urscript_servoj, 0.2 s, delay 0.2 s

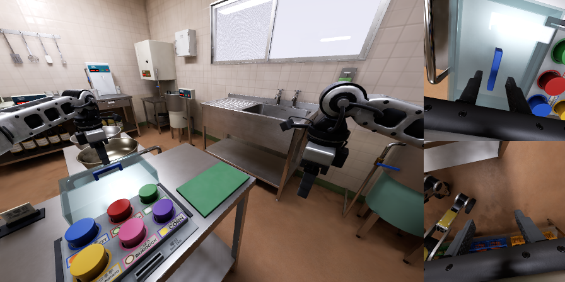R joints 95 62 -76 113 -80 106 8, 389 -265 172, 0 0 -100, 71 -70 0, 69. L joints 98 35 -92 43 -87 97 -40, 588 357 141, 0 0 -100, -74 -68 0, 41. Torso joints 376. Base. Camera 132 -6 429, 89 -6 -45, -7 -100 0
servoj([1.6605, 1.0749, -1.3278, 1.9781, -1.4008, 1.8455, 0.1390]) # right
rq_move(95) # right
servoj([1.7144, 0.6148, -1.6106, 0.7538, -1.5213, 1.6843, -0.6895]) # left
rq_move(159) # left
set_torso([0.376])
set_base([0.000, 0.000, 0.0000])

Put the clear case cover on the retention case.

servoj([1.6477, 0.6417, -1.6139, 0.7978, -1.5289, 1.6137, -0.6719]) # left
set_base([0.000, 0.000, 0.0003])
